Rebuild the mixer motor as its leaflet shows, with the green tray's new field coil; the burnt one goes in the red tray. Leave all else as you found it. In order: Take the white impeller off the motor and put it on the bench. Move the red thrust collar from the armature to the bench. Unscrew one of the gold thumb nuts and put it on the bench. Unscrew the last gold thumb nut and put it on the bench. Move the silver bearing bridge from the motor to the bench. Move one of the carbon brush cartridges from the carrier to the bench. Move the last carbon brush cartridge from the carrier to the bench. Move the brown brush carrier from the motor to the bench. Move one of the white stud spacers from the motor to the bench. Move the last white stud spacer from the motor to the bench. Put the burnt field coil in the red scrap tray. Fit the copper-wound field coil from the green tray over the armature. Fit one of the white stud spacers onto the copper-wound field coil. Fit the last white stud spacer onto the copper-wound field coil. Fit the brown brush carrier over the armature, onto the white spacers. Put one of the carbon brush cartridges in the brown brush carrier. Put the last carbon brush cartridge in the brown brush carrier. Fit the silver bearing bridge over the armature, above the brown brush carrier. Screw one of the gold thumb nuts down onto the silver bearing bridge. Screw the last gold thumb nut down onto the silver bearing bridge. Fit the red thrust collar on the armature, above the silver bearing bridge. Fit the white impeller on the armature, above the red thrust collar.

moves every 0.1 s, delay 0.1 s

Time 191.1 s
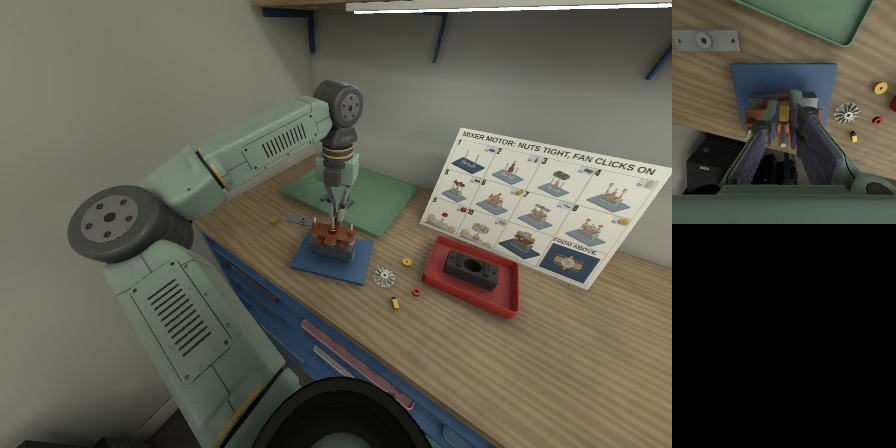C542 R503587357500600500596500471011e439549299 E503542

hold
R500501500
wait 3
R500501500
R500502499
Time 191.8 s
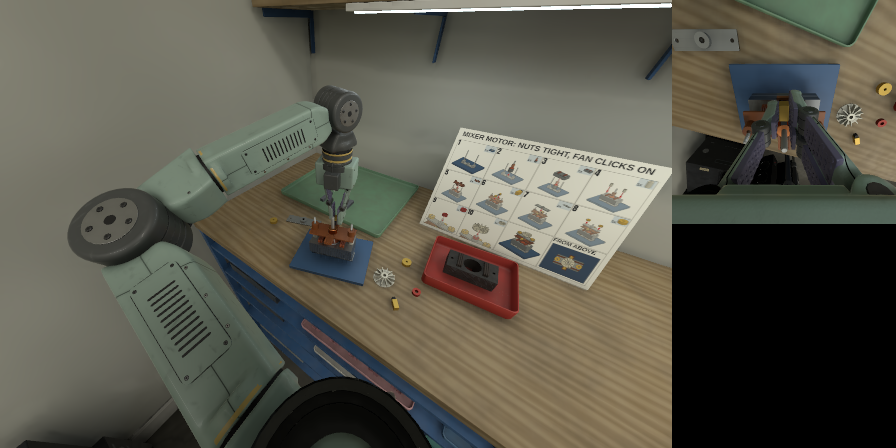C542 R503588357500600500596500471011e438549299 E503542

R500504499
R500505500
hold
R500501500
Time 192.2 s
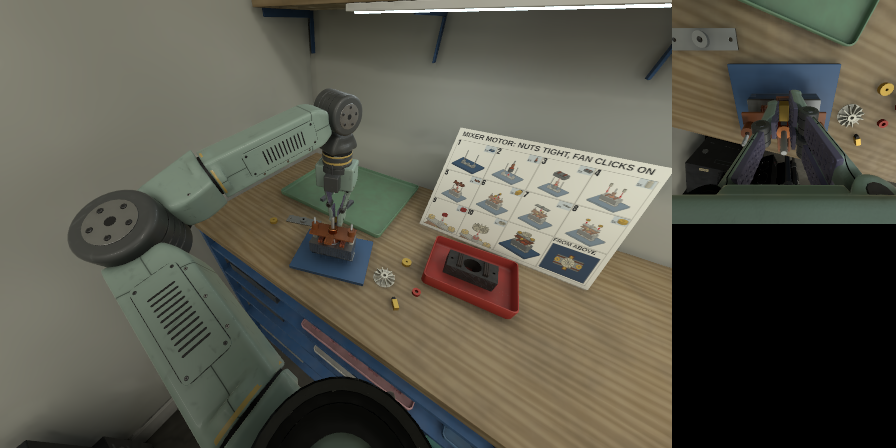C542 R503590357500600500596500471011e438550299 E503542

hold
hold
R500500500500500500515
R500500500500500500510
hold
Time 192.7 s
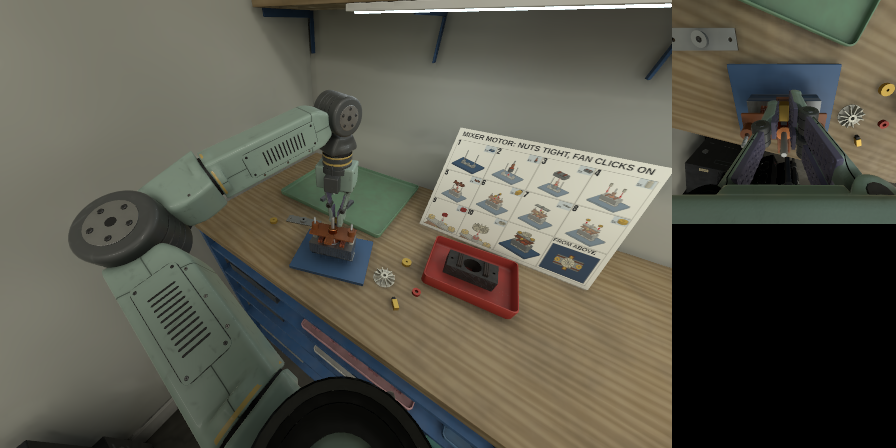C542 R503590357500600500596500471011e438550299 E503542

hold
hold
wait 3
R500496500
R500491500
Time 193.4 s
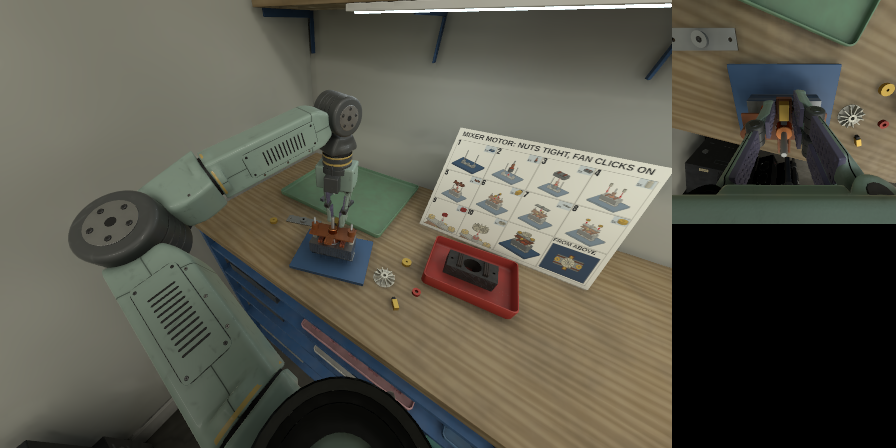C542 R503590357500600500596500471021e438550299 E503542

R502481497500499500500
R505469493500497500500
R511467485500495500500
R519477474500494500500
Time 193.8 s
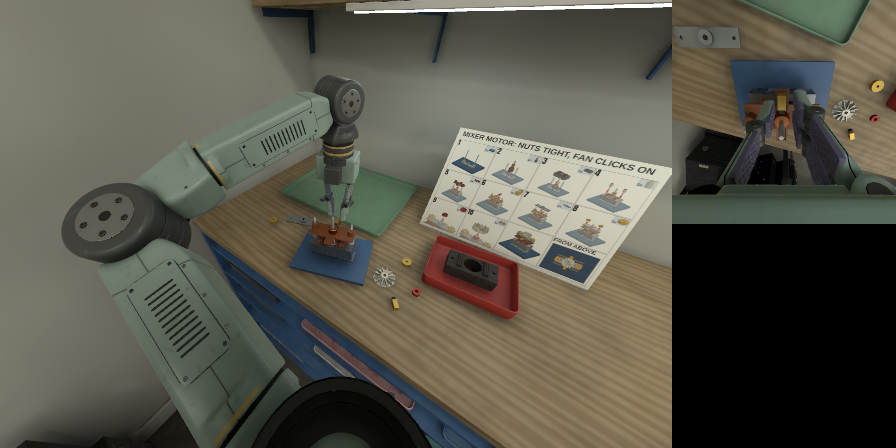C542 R504582356500600500596500473021e439546298 E503542

R525492466500493500500
R528505461500492500500
R529516459499492500500
R529522459499493499500
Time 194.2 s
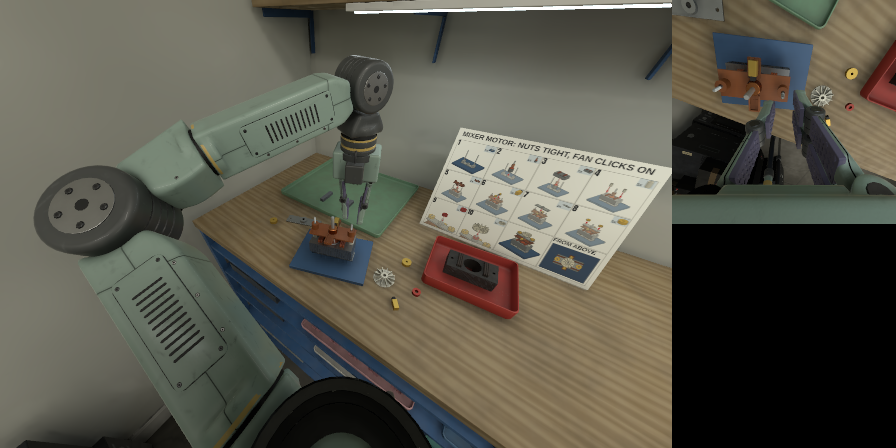C542 R514577342499600501599501483021e440539296 E503542

R527526462500493499500
R527531462500493499500e503509510
R525533464499493499500e505518518
R523534468499494499500e507513516
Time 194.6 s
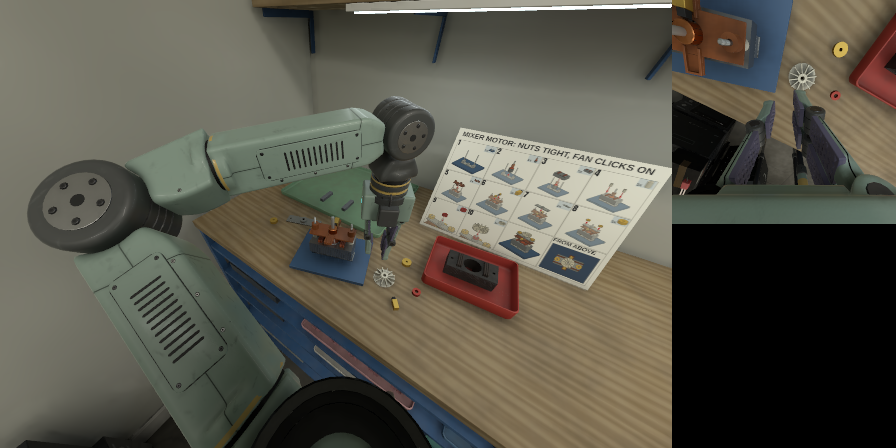C542 R526588325499600501600501494021e441539297 E503542

R521535471499495499500e509514517
R516531477499495500500e508519519
R511525485500496500500e506516515
R507520491500497499500
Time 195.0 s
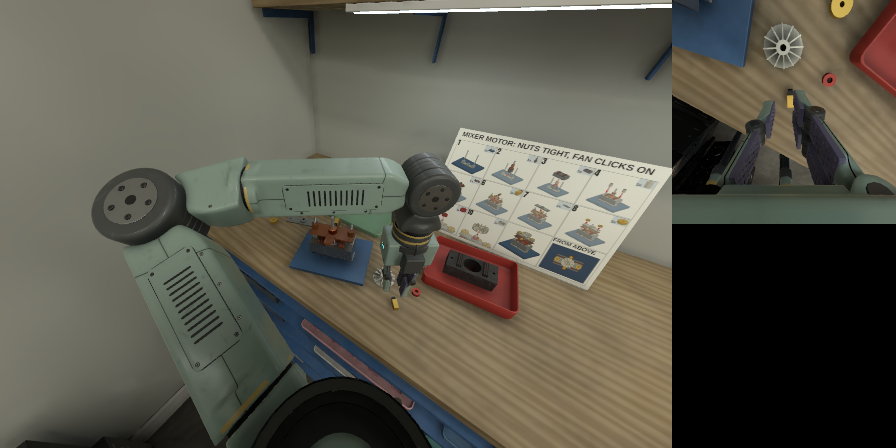C542 R535602313499600500600501502021e445546305 E503542

R504514494
R501508498500499500500
R500504500
R500502500
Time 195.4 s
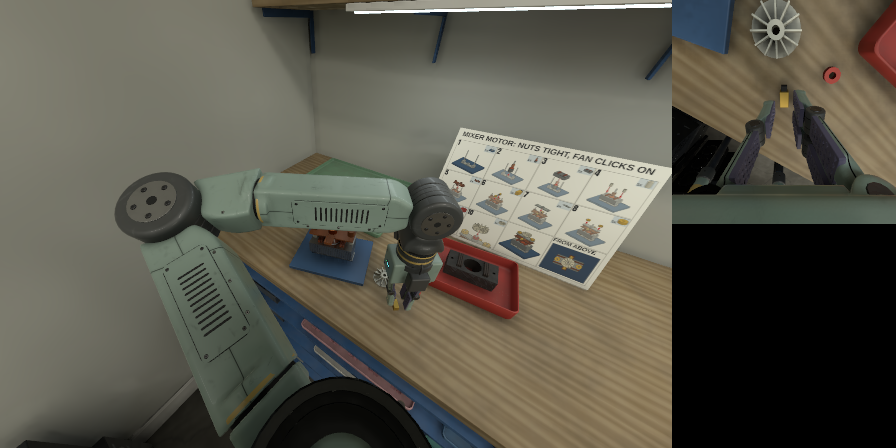C542 R537609310500600500600500505021e446548307 E503542

hold
hold
R500507500500500500503
R500513500
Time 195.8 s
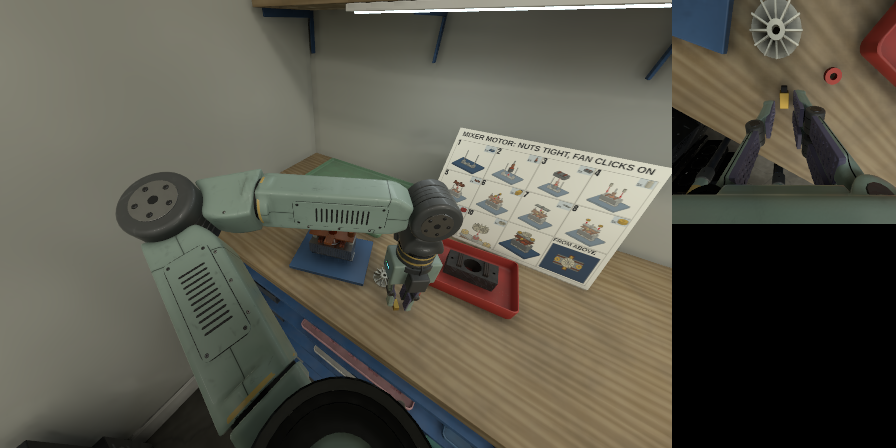C542 R537610310500600500600500506021e446548307 E503542

R500512500
R500507500
R500503500
hold
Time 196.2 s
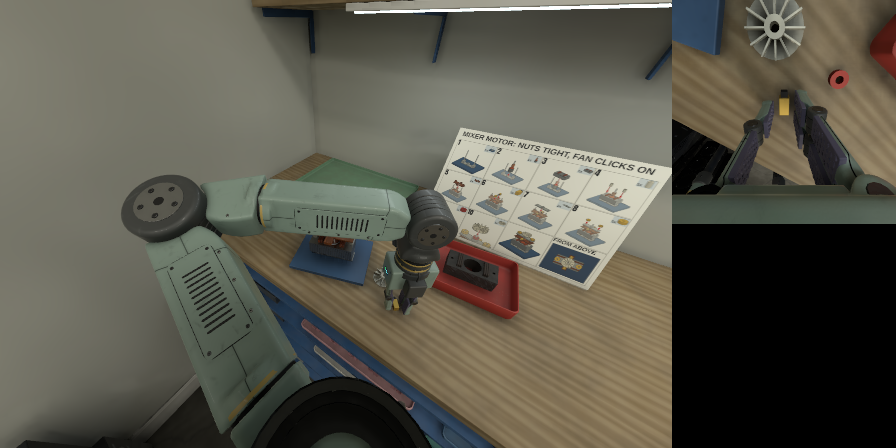C542 R537614310500600500600500505024e447550308 E503542

hold
hold
R500500500500500500476
hold
hold
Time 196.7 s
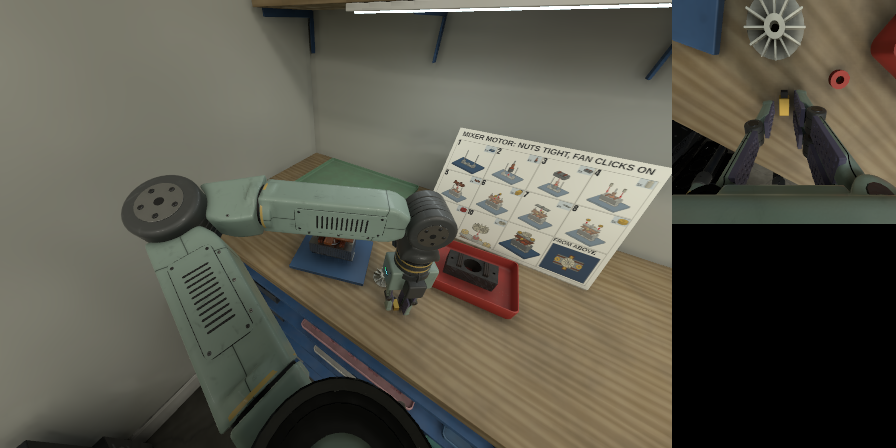C542 R537614310500600500600500505020e447550308 E503542

hold
hold
hold
hold
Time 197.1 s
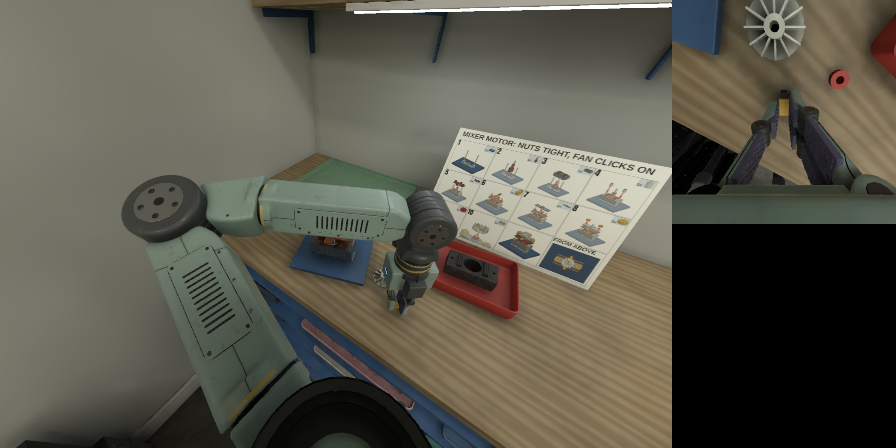C542 R537614310500600500600500505011e447550308 E503542

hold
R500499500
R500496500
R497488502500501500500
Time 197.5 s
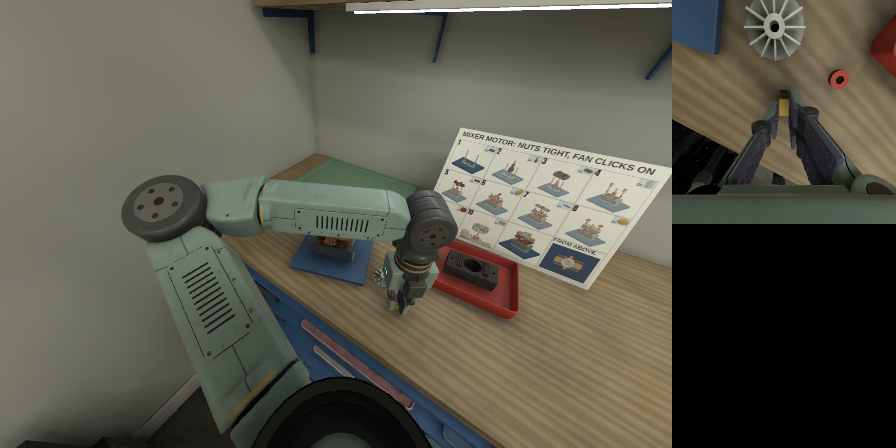C542 R537614310500600500600500505011e447550308 E503542

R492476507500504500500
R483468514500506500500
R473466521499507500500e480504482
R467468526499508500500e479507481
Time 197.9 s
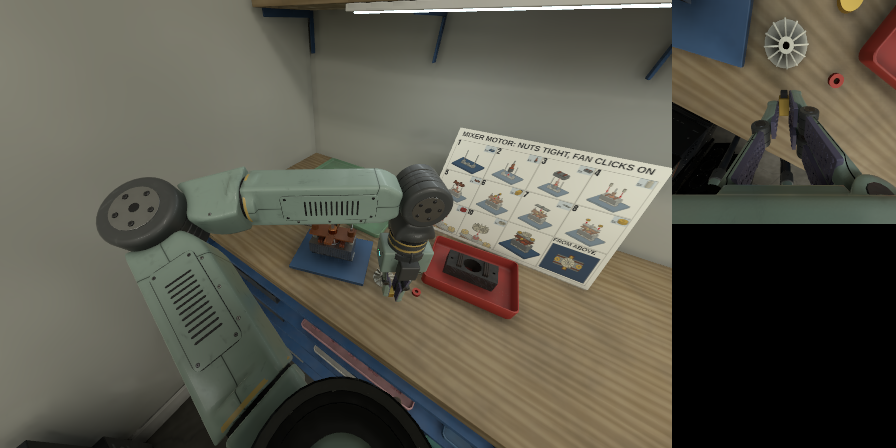C542 R531603314500600500600500499012e443548304 E503542

R463471529500509500500e482508482
R461473530500509501500e483498478
R460476531500509501500e486490476
R461481530501508501500e489492480
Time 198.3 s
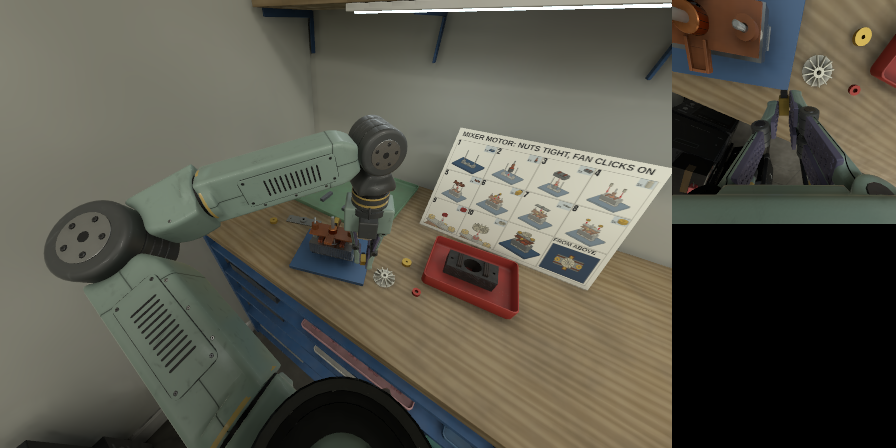C542 R516591327501600499599499487012e434550295 E503542

R462484530501508501500e491489480
R469492525500508501500e494492486
R476499519500508501500
R485505512501506501500
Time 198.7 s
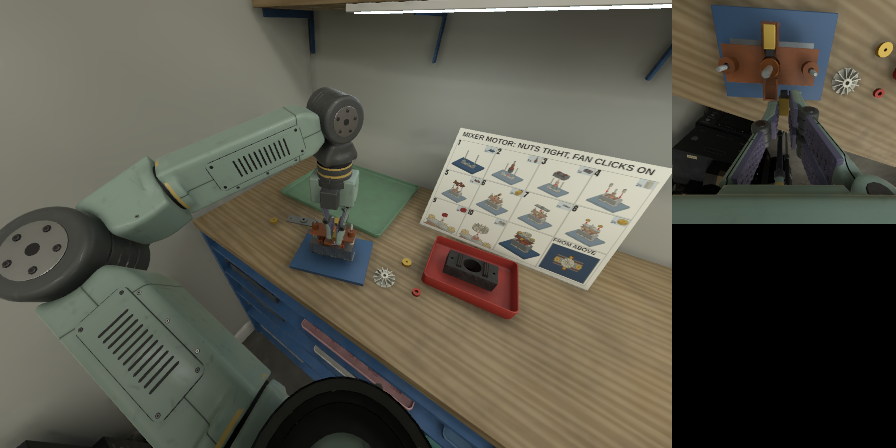C542 R501585338500600499597499475011e431547287 E503542

R493507506
R499507501
R500505500
R500503500
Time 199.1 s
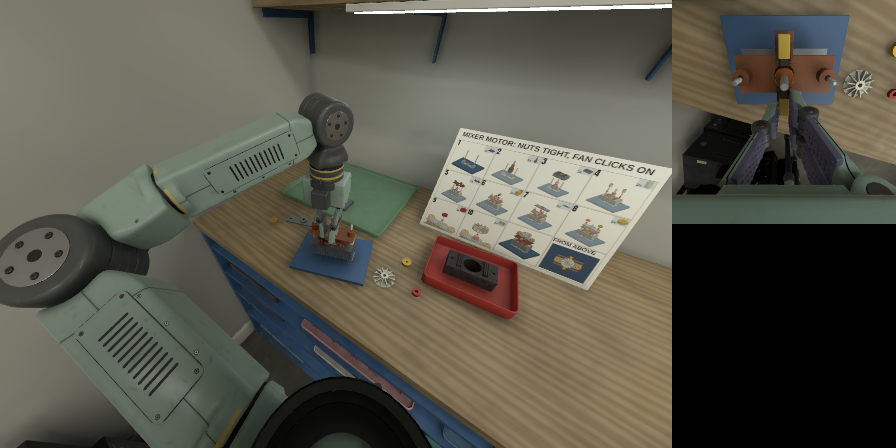C542 R498588340500600500596500471011e429549287 E503542

hold
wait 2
R501501501
hold
R501503501
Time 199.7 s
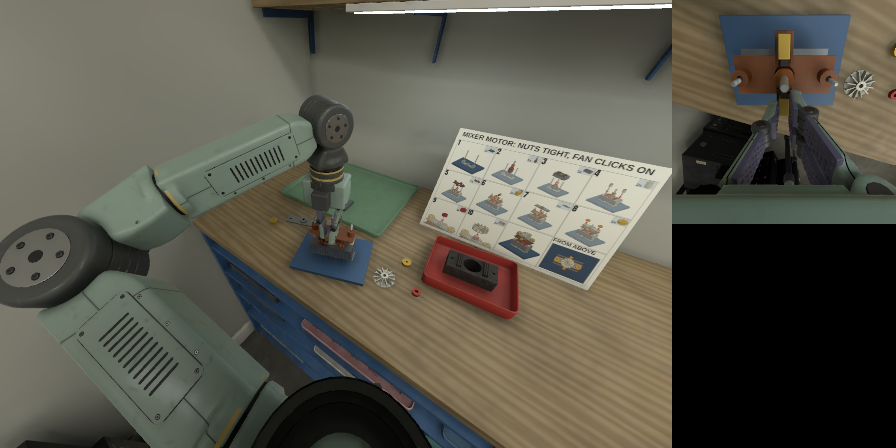C542 R498589341500600500596500471011e429550287 E503542

R500505500
R500504500
hold
hold
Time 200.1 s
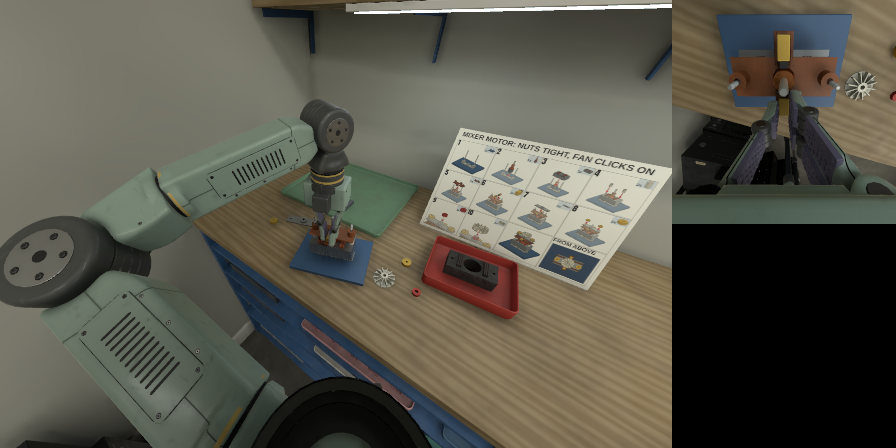C542 R499590341500600500596500471011e429550287 E503542

R500500500500500500514
R500500500500500500510
hold
hold
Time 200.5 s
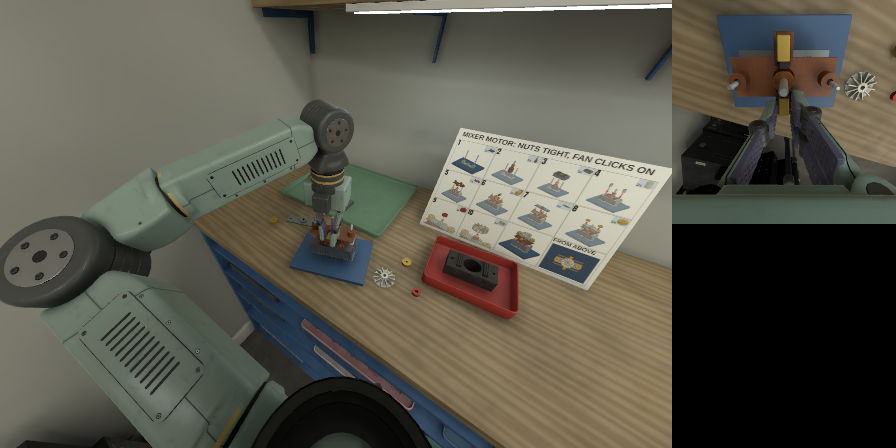C542 R499590341500600500596500471019e429550287 E503542

hold
hold
R500499500
R500495500
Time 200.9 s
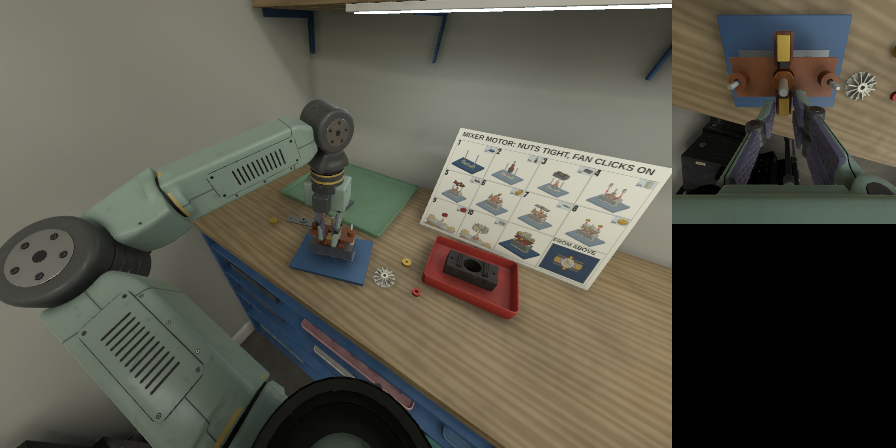C542 R499590341500600500596500471021e429550287 E503542

R500492500
R500492500
R500495500
R500498500
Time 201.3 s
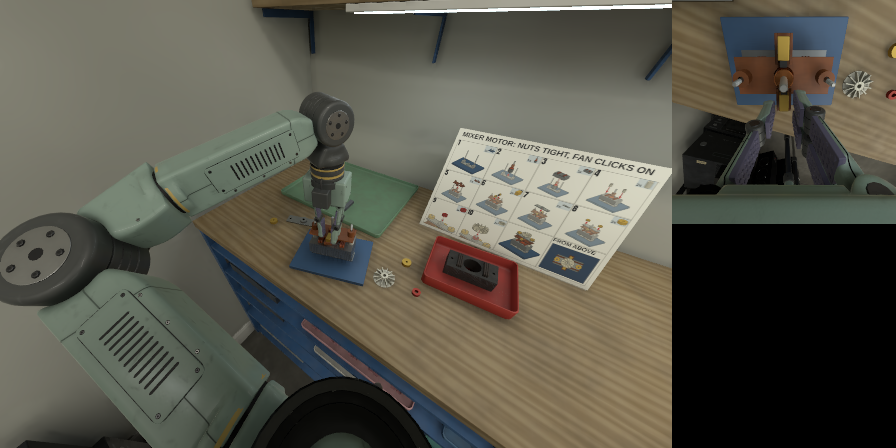C542 R499587341500600500596500471021e430549287 E503542

hold
hold
R500490501500503500525
R498479503500507500500
R495471510500515500500e507486501
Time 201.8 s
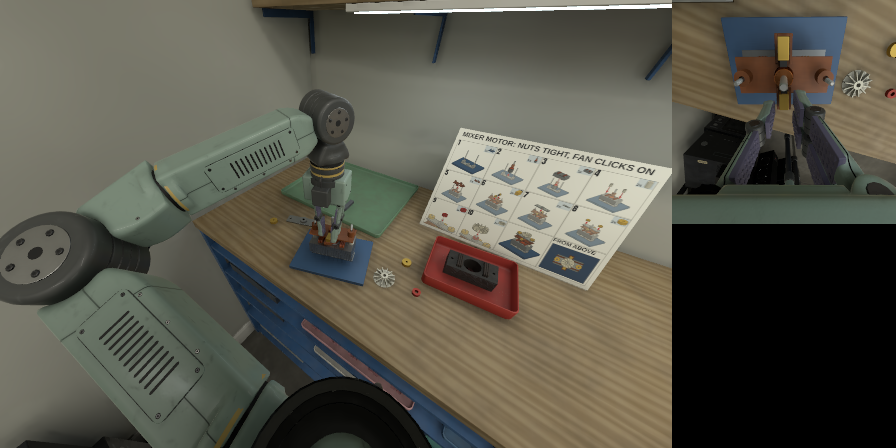C542 R498585341500600500595500469022e430548287 E503542

R491470519500524500500e510483503
R485481531500533500500e509497512
R479497541500538500500e509500514
R477514546500540500500e507509516
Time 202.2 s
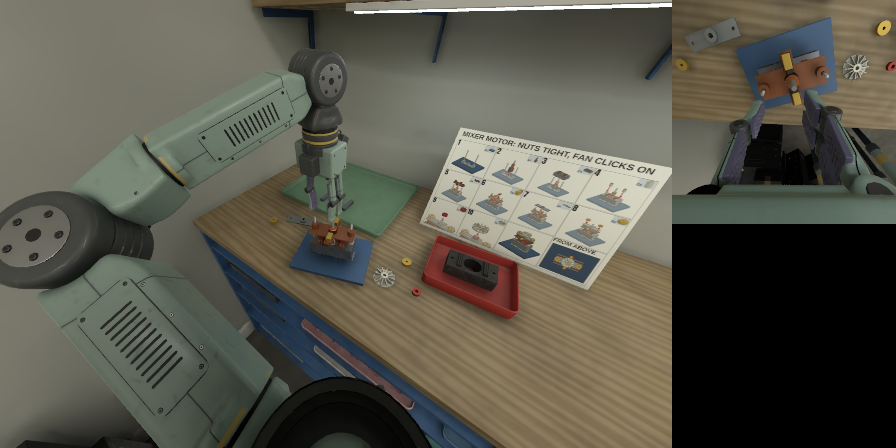C542 R494574349500600500580500440046e434544290 E503542

R478524543500538501500e506511515
R479532541501536501500e505512514
R480535539501533500500e504517514
R481540536501532500500
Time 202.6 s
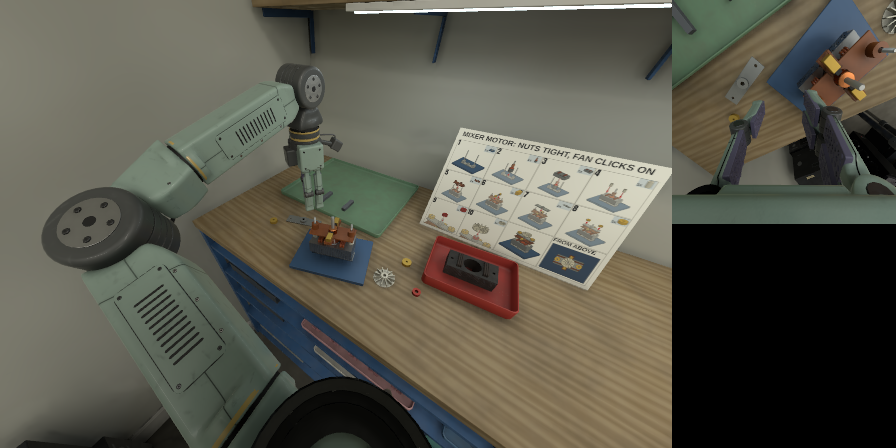C542 R485583367500600499535499406046e437547296 E503542

R484542533501531500500e504520513
R487540527501527501500e504511509
R490534520501522501500e502510505
R494528512501516500500
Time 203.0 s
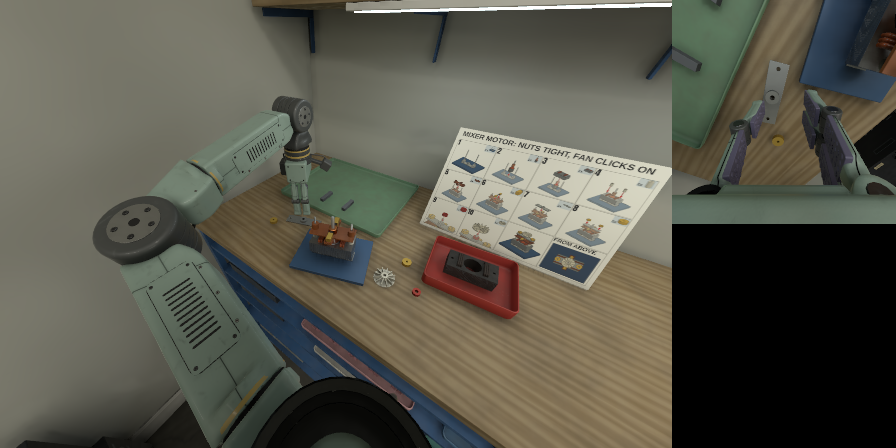C542 R478599381500600499491499400046e439555302 E503542

R497522507501511500500
R498514503501507500500
R500507501501504500500
R500503500
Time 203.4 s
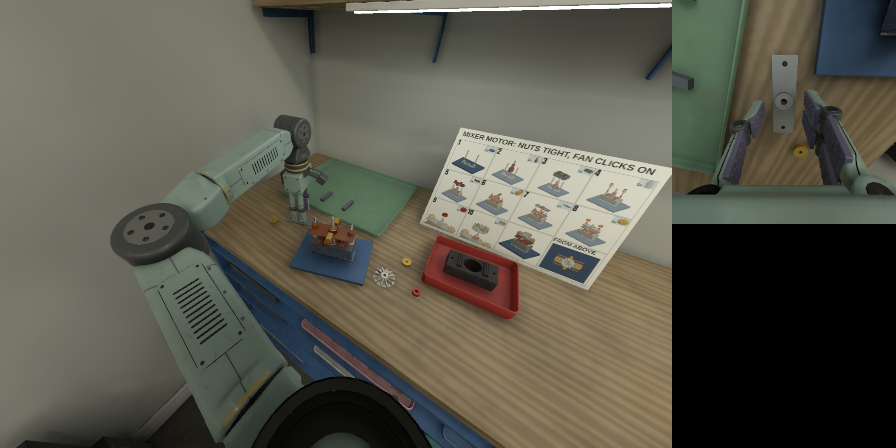C542 R476609385500600500472500404046e439559304 E503542

hold
hold
hold
R500509500
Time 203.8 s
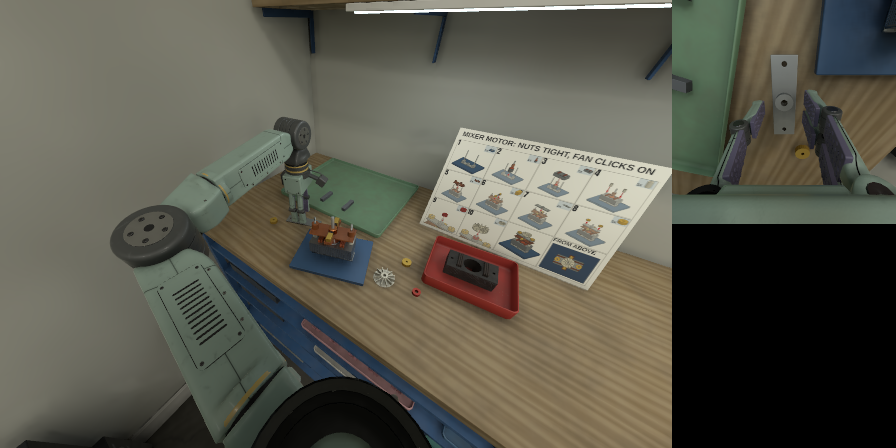C542 R476609385500600500471500404046e439560304 E503542

R500516500
R500515500
R500509500
hold
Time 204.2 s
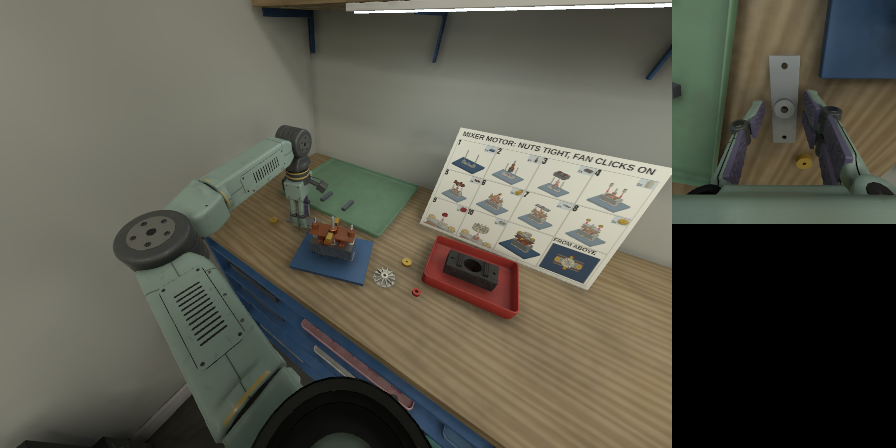C542 R476615385500600500471500404046e438562304 E503542

hold
hold
R500500500500500500474
hold
hold
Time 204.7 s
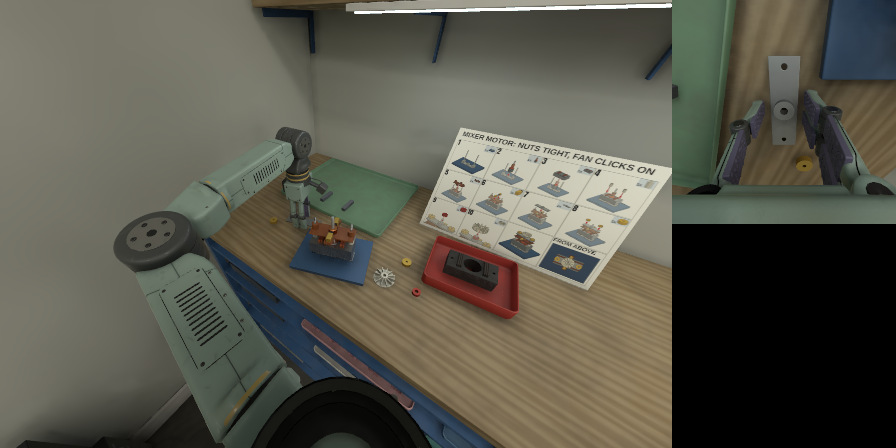C542 R476615385500600500471500404046e438563304 E503542

hold
hold
hold
hold
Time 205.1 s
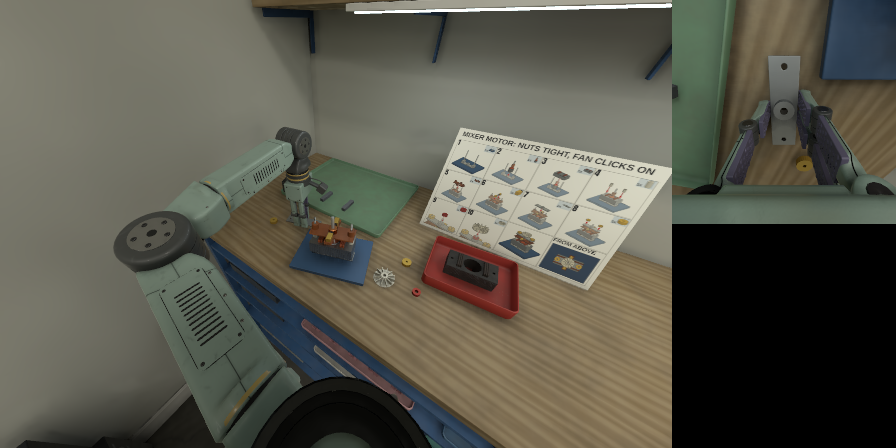C542 R476615385500600500471500404032e438563304 E503542

hold
R500499500
R500496500
R501487499
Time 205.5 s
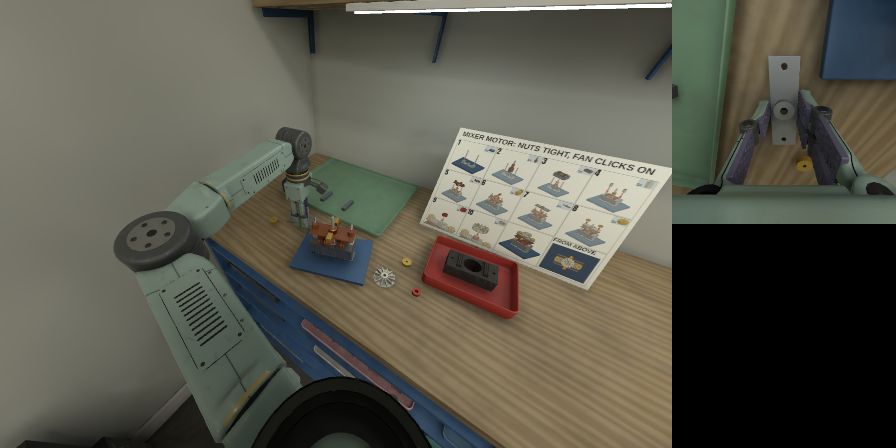C542 R476615385500600500471500404031e438563304 E503542

R502474497
R504462493
R508455488
R513453481
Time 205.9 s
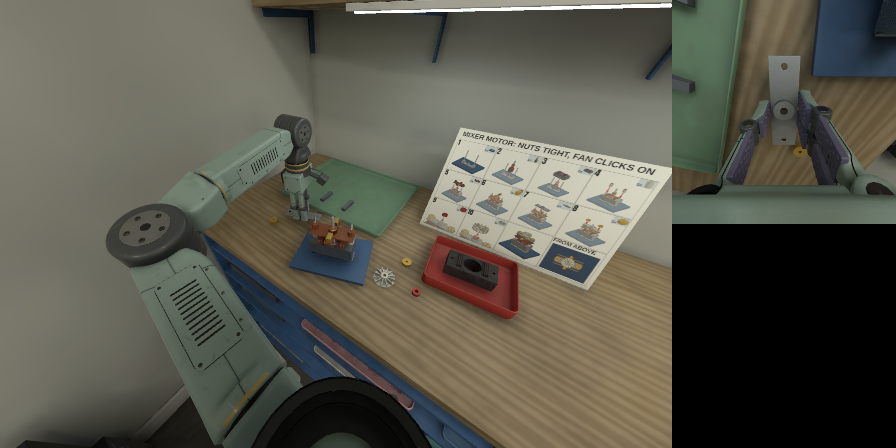C542 R477605384500600500471500404031e439558303 E503542

R517456474
R520462470
R523467466
R526472463
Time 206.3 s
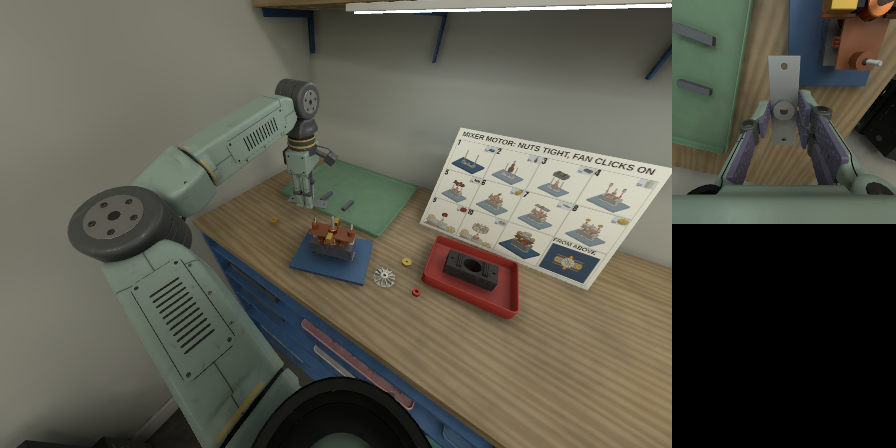C542 R484586373500600501471501404031e438548298 E503542

R527478461
R525485463
R522491467
R517498474
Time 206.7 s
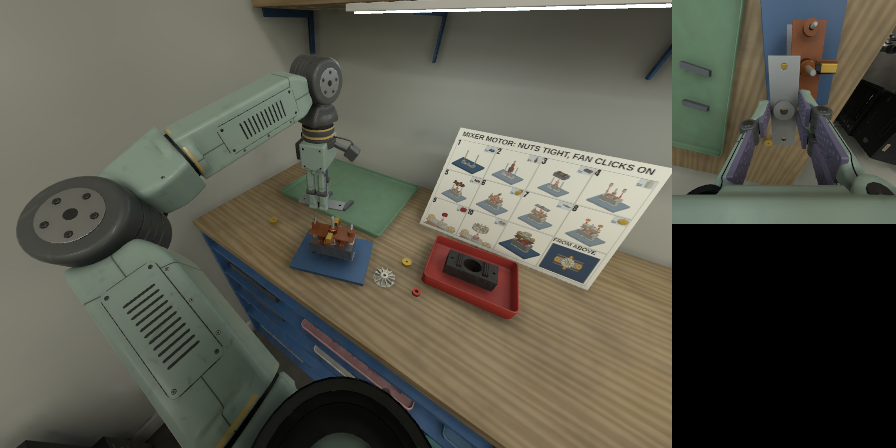C542 R495576357499600501471501404031e437541293 E503542

R512504482
R507506490
R504505495
R501503499
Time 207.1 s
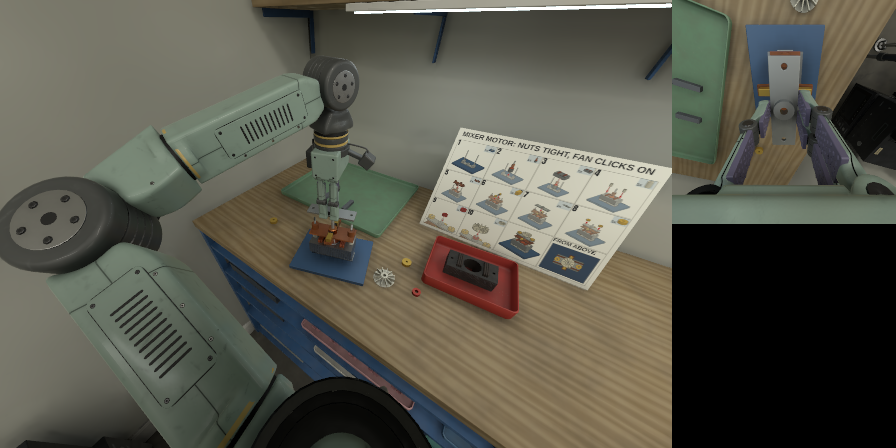C542 R501577349500600500471500404031e436540291 E503542

R500502500
hold
hold
hold
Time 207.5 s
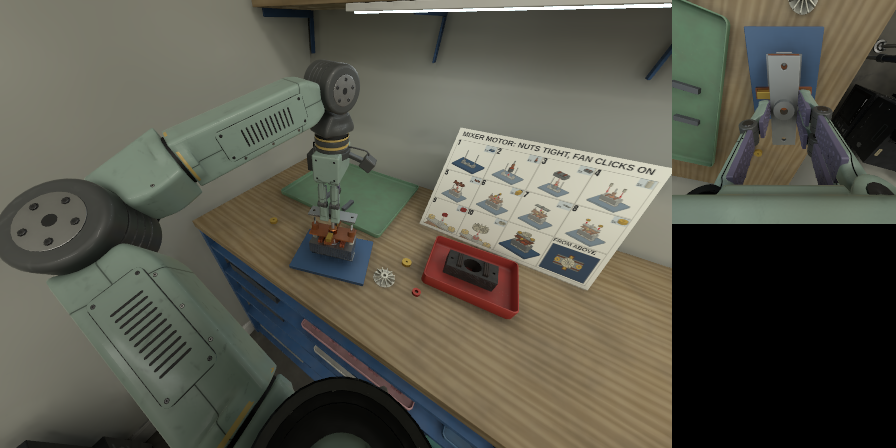C542 R501578349500600500471500404031e436541291 E503542

R500502500
R500504500
R500506500
R500506500
R499509500
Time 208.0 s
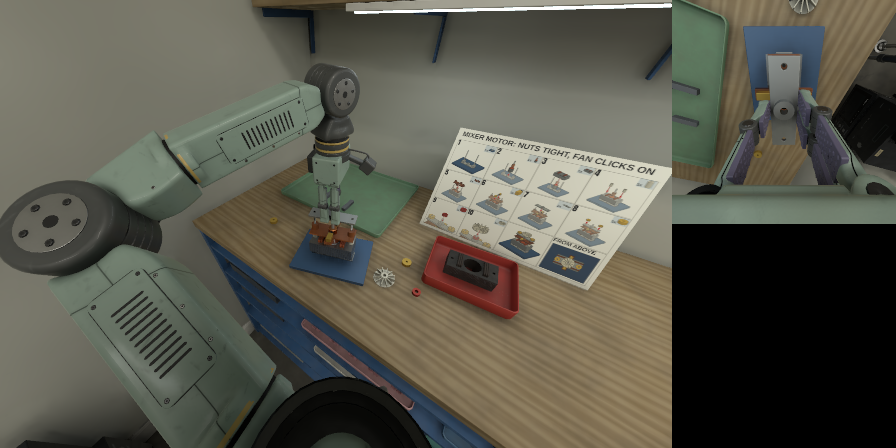C542 R501579349500600500471500404031e435541291 E503542

R499512500
R500514500
R501514500
R500511500
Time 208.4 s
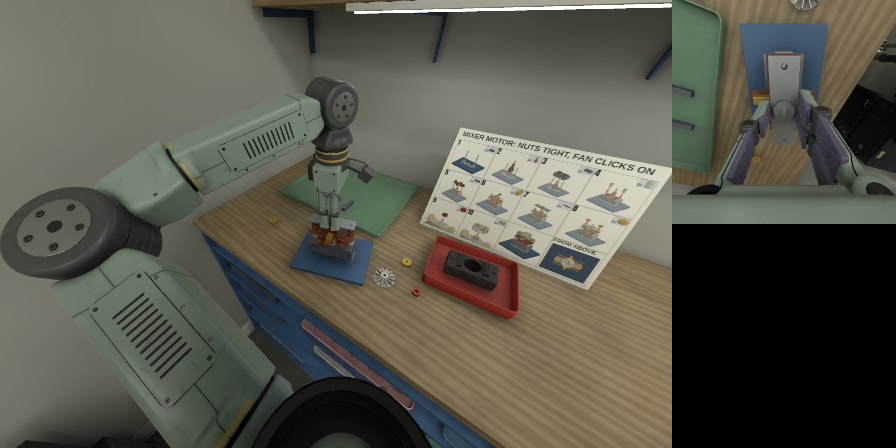C542 R501584349500600500471500404031e434544291 E503542

R499507500
hold
hold
R500501500500500500514
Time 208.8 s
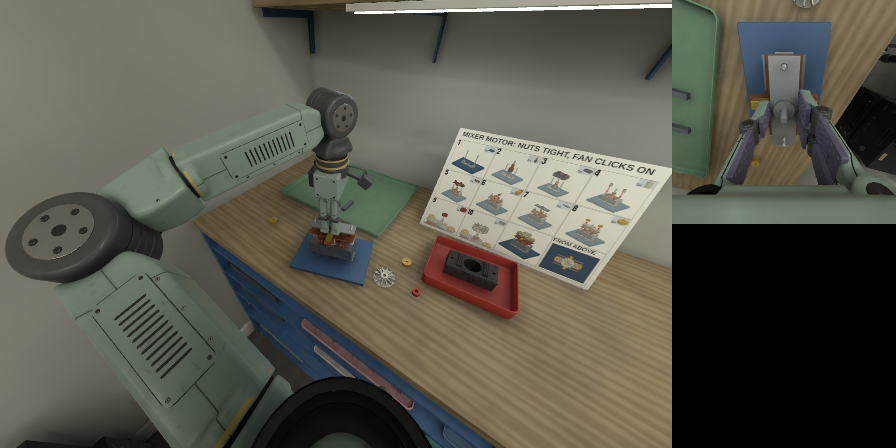C542 R501587349500600500471500404031e434545291 E503542

R500501500500500500509
hold
hold
hold
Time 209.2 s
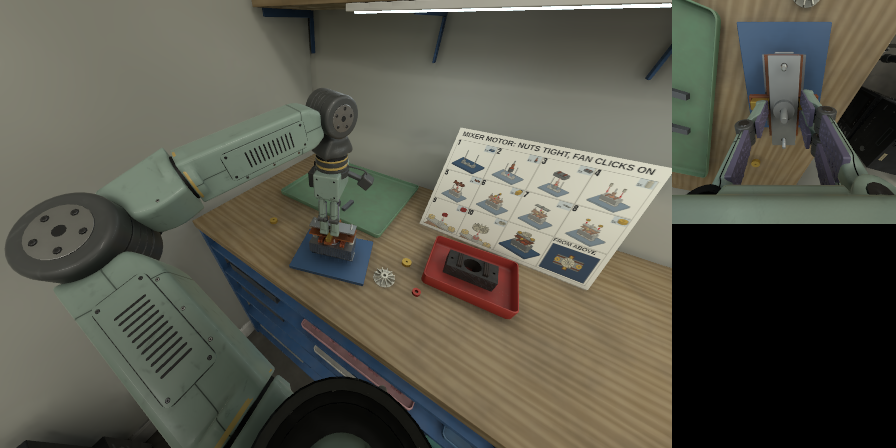C542 R501588349500600500471500404041e434545291 E503542

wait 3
R500496500
R500490500
R500483500
R500477500
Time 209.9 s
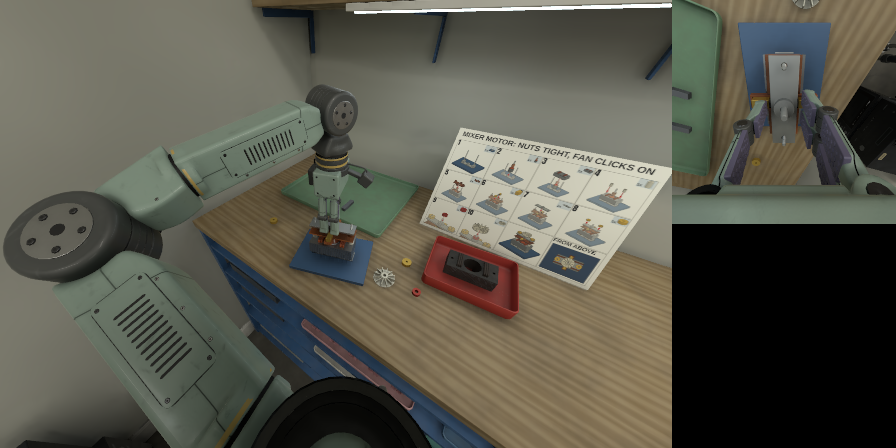C542 R501586349500600500471500404041e434544291 E503542

R496477503500492500500
R488483509500478500500
R477491517500467500500
R467501524500461500500
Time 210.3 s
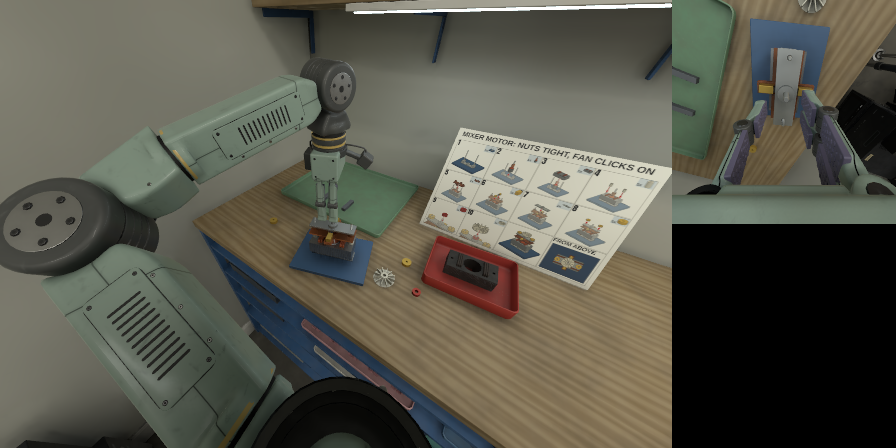C542 R498577350500600500486500401041e436539289 E503542

R461509528500458500500
R459514530500459500500
R460518530500462500500
R460521529501463501500
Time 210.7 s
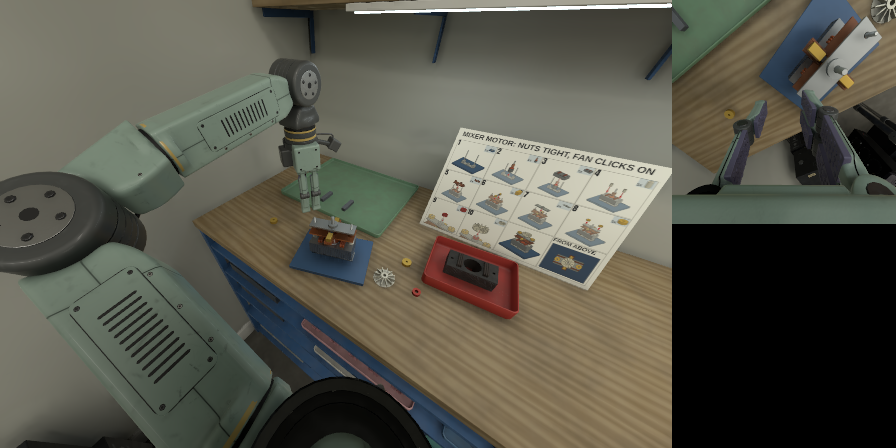C542 R483579362501600499545499410041e436537287 E503542

R461523528501463501500
R462526528501464501500
R466528526501465500500
R466532525501465500500
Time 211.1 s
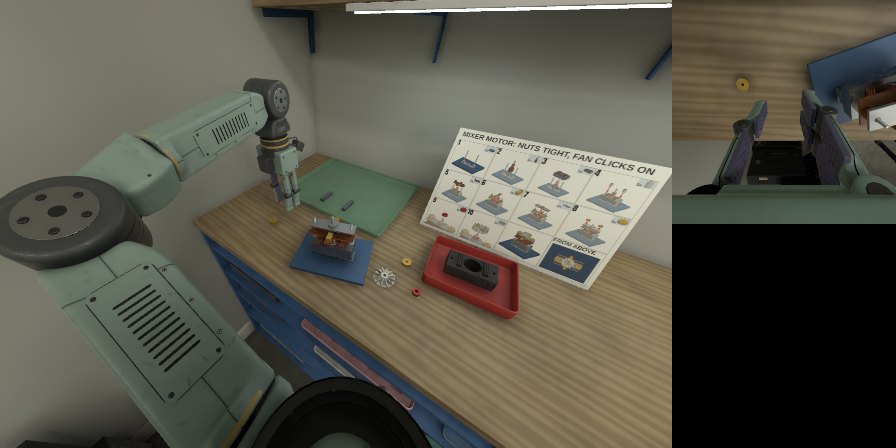C542 R466589374500600499584499447041e436540290 E503542

R473532520501470501500
R480531515501475501500
R487526510501481501500
R493521506501486500500
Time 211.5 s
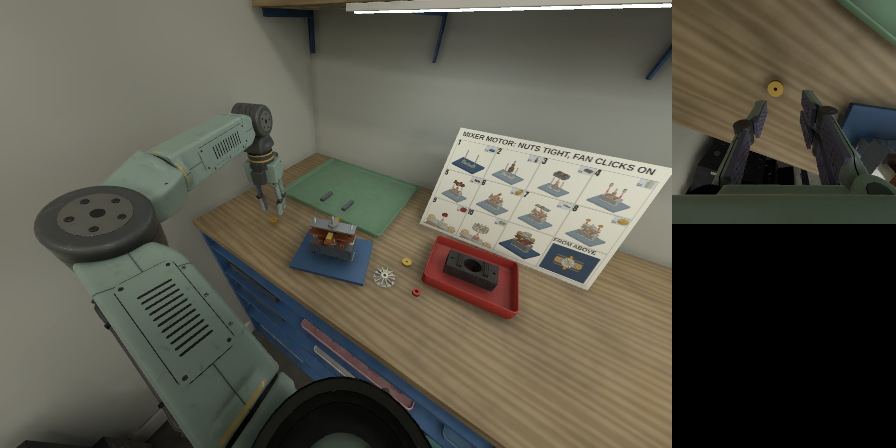C542 R454602382500600500600500490041e436546294 E503542

R498515503500492500500
R499509501500496500500
R500504500500498500500
hold
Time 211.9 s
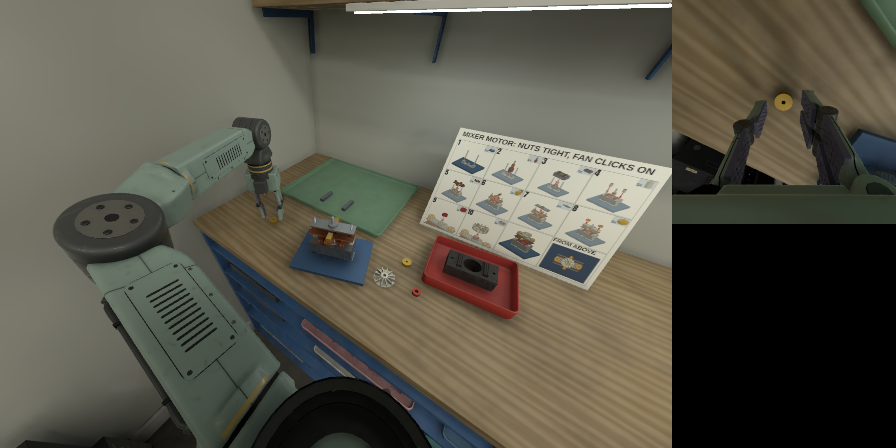C542 R452609384501600500600499505041e436549296 E503542

R500501500
hold
hold
R500506500500500501495
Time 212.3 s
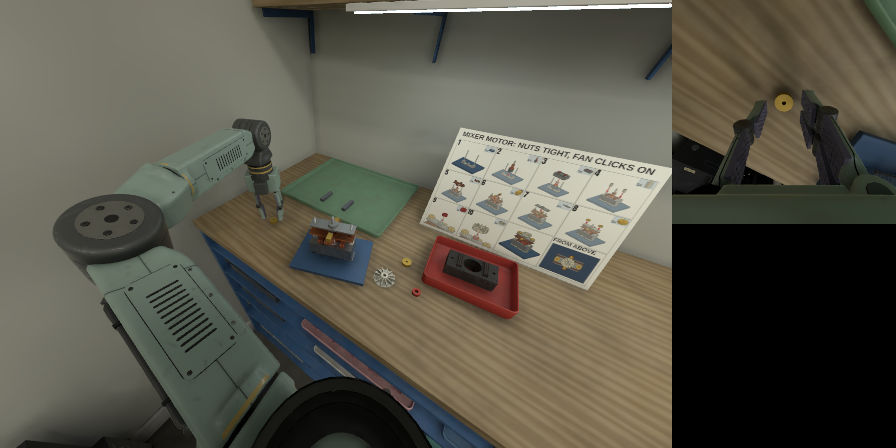C542 R452610384501600500600499506041e435549295 E503542

R500512500
R500512500
R500508500
hold
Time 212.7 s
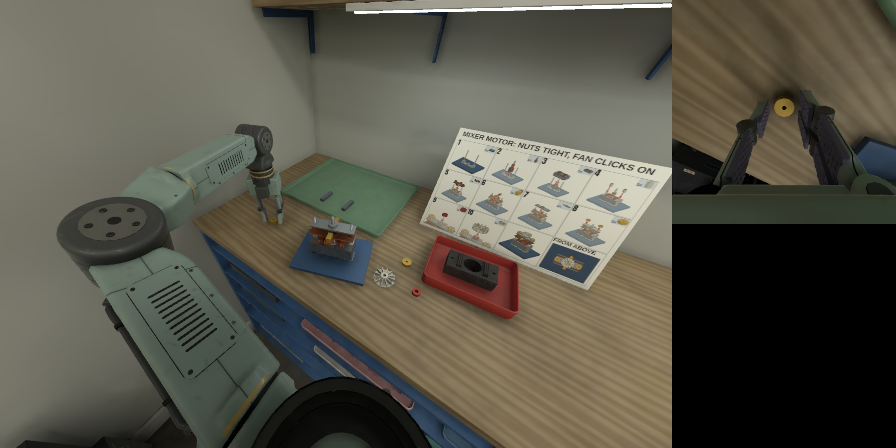C542 R452613384500600500600500506036e435551296 E503542

R500501500
hold
hold
R500500500500500500478
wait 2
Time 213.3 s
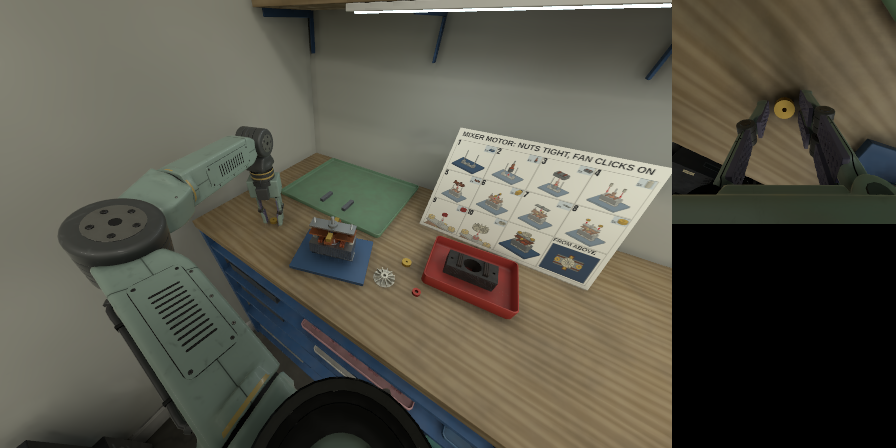C542 R452614384500600500600500506036e435551296 E503542

hold
hold
hold
hold
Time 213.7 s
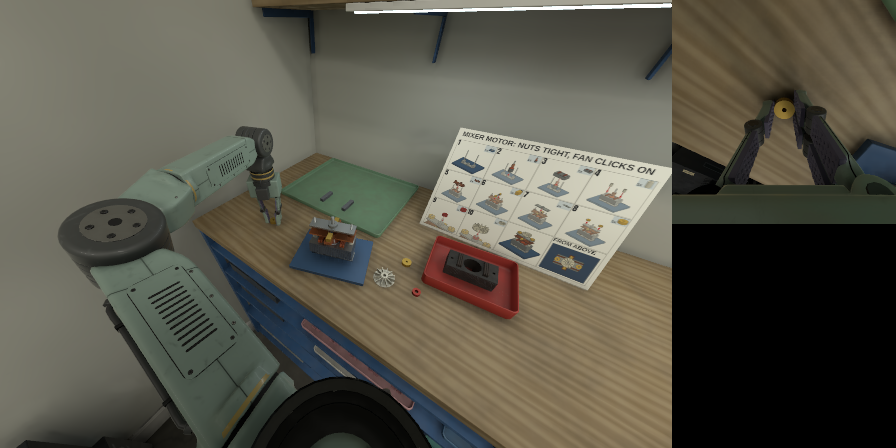C542 R452614384500600500600500506023e435551296 E503542

hold
R500499500
R500496500
R504488497500492500500
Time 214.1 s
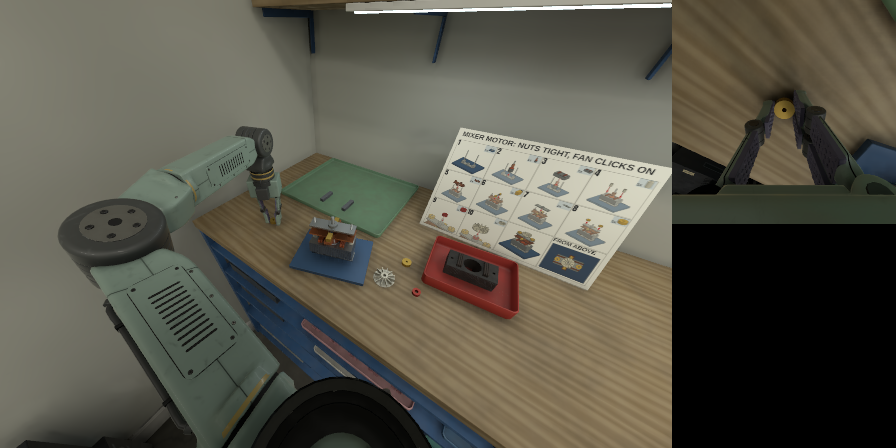C542 R452614384500600500600500506022e435551296 E503542

R510478491500478500500
R518470485500468500500e499483488
R525466479500463500500e496488487
R528466476500462499500e495491487
